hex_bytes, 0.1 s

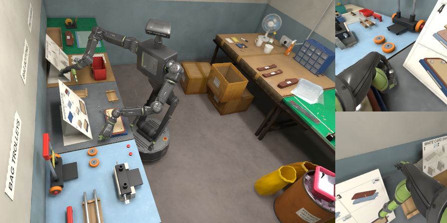R -608 1089 1343, -22 82 -53, -92 1 39, 96, tips 15 -31 112, 21 125 112, 4 125 113, -12 125 109, -29 121 88. L -310 1315 994, -49 87 0, -2 -1 100, 3, tips 18 -33 107, 19 -58 109, 6 -44 65, -10 -42 58, -21 -41 53. Base. Camera 1332, 10 70 71, 99 -15 0

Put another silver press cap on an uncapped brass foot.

8008008008008008000008008008008008008008008008008008008008008008007F683E72D81D8057CCFEC800800800800800800800800800800800800800800800800800800
